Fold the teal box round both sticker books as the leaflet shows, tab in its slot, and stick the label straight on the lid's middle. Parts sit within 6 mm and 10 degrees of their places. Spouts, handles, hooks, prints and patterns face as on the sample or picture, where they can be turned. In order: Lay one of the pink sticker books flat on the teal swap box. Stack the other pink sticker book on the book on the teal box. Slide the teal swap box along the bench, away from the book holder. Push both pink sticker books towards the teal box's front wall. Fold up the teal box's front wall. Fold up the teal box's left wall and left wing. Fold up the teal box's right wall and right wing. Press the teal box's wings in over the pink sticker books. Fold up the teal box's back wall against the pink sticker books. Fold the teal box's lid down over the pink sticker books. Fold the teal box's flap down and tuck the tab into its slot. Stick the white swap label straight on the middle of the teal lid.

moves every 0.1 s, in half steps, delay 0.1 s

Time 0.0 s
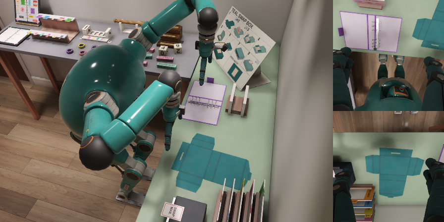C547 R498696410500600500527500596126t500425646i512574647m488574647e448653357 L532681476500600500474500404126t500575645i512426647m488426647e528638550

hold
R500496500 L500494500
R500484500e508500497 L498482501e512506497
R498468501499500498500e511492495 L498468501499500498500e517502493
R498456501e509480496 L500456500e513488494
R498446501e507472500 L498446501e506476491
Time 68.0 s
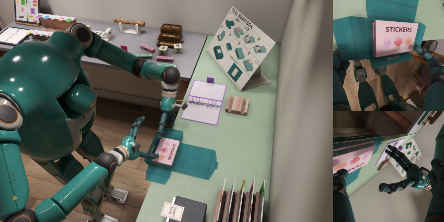C547 R474720421555538574466429561126t500418641i512581643m488581643e394685321 L488726436483586451474448419126t500579642i512420642m488421643e461708519

R518504500 L493506551467500511500t500494503i500504502m500504502
R518504500 L495508547467500511500t500499501i500500501m500502501
R518502498 L498508540467500511500t500495502i500504502m500505502
R516504498 L499508534467502509500t500503499i500500501m500499500
R514502497 L501508526469502509500
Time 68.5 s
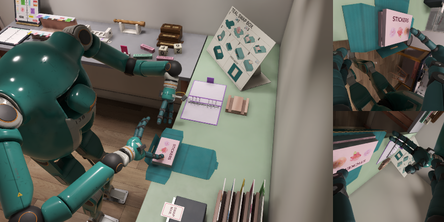C547 R479720421555538574466429562126t500418641i512581643m488581643e399683322 L487727448475564427480423439126t500576644i512422644m488424645e446716533

R510502497 L502508518473500509500
L501506510484500504500
R502502500
L500500500500500500500
hold
R500502500 L500502500
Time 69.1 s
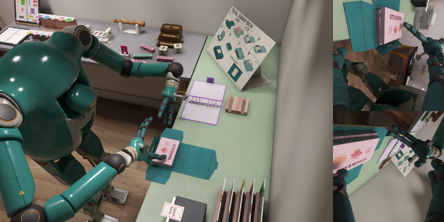C547 R481721421555538574466429561126t500418641i512581643m488581643e401682323 L487728451472550418484413453126t500579643i512421644m488422644e440720534

R500510500 L500514498496498502500
R498518500 L498524496490498503500
R498522500 L495518490484498506500
R500518500 L496502484481498506500
R500518500 L499484486481498506500
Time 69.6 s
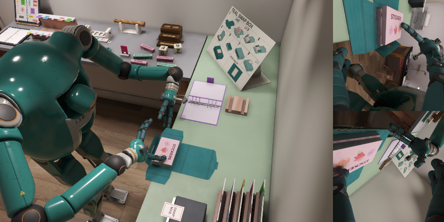C547 R481723421556538574466429562126t500420642i512581643m488581643e401683323 L487730450472542414487409460126t500579643i512421644m488422644e437722533

R500516502502498504500 L503468492484498506500
Rt500495498 L515452492486500503500i500501500
Rt500494497 L525446489484500504500
Rt500493497 L534448476484500506500
Rt500492496 L541454464484500506500
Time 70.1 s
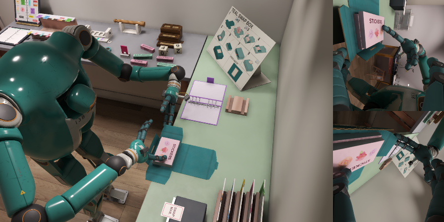C547 R481724420556538574465430563126t500423644i512581643m488581643e401682323 L490720447471527408492404474126t500580643i512421644m488421644e438722529

Rt500491496 L538464454486500503500
Rt500490495 L527474451488500503500
L511486447492500503500
Rt500489494 L499498448494500501500
L493508454
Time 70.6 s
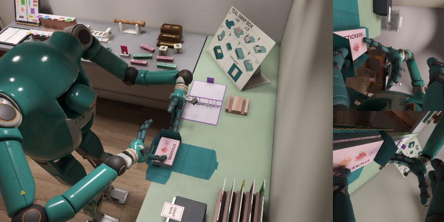C547 R481724421556538574465430562126t500422643i512581643m488581643e401683323 L496712434470517406495401484126t500580643i512422644m488421644e446720519

Rt500488493 L492514465
Rt500488493 L493520475
Rt500488493 L496524484m500501500
Rt500488493 L500522498
L505516512
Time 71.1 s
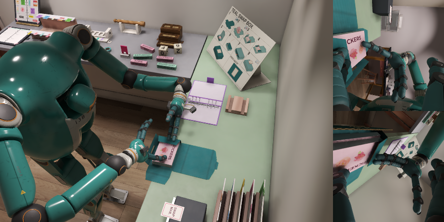C547 R481723421555538574464430562126t500420642i512581643m488581643e401682323 L494716427470516406495401485126t500580643i512422645m488422645e445722514

Rt500488493 L508508523i500498499
Rt500487493 L511502529m500497499
L515488525504500500500i500495498m500496498
L518476514508500499500i500495498m500496498
L524472502512500497500i500496498
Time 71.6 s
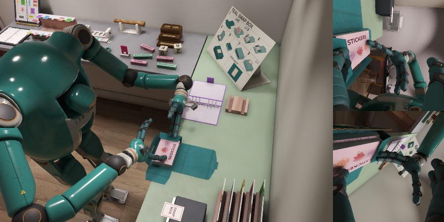C547 R481723421555537574464430562126t500419642i512581643m488581643e402682323 L496716433470517406495401484126t500580643i512422645m488422644e446721517

L531480489514500497500
L537486470518500494500i500501500m500500501
Rt500487492 L538492456519500494500m500501501
L521498452521500494500
L499508452521498494500
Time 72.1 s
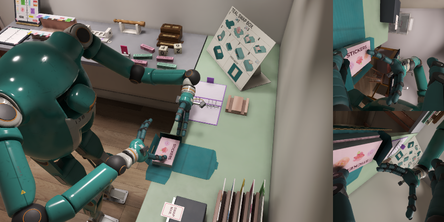C547 R481723421555537574464430562126t500419642i512581643m488581643e402682323 L504712426471533410490405469126t500580643i512421644m488421644e456713514

L479518450521498492500
L469526451521500492500
Rt500486492 L472528465516500496500
L482528482508500499500
L491528495
